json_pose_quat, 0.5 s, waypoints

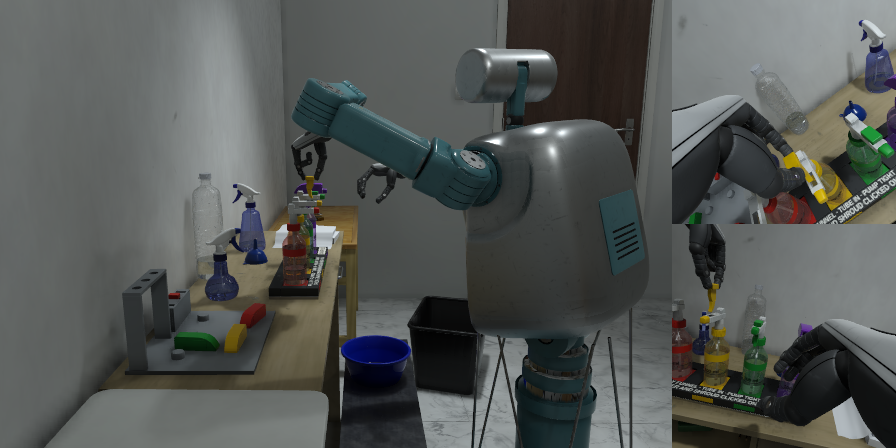R 578 -28 950, -4 64 -77, 81 47 35, 32, tips 15 24 124, 21 70 125, 4 71 125. L 585 204 1032, 12 -13 -98, -77 -64 -1, 8, tips 15 -29 124, 16 -61 125, 7 -45 62. Base. Camera -521 1212 1225, 69 -69 -21, -71 -71 -2
{"right": {"position": [0.578, -0.028, 0.950], "rotation": [0.172, -0.422, -0.840, -0.295], "gripper": 0.032, "thumb": [0.015, 0.024, 0.124], "index": [0.021, 0.070, 0.125], "middle": [0.004, 0.071, 0.125]}, "left": {"position": [0.585, 0.204, 1.032], "rotation": [0.035, 0.901, -0.425, 0.083], "gripper": 0.008, "thumb": [0.015, -0.029, 0.124], "index": [0.016, -0.061, 0.125], "middle": [0.007, -0.045, 0.062]}, "base": [0.000, 0.000, 0.000]}

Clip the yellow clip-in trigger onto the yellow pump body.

{"right": {"rotation": [0.171, -0.426, -0.839, -0.293], "thumb": [0.015, 0.023, 0.124]}, "left": {"position": [0.585, 0.203, 0.992], "rotation": [0.040, 0.899, -0.428, 0.081], "gripper": 0.000, "thumb": [0.017, -0.045, 0.120], "index": [0.018, -0.047, 0.120]}}
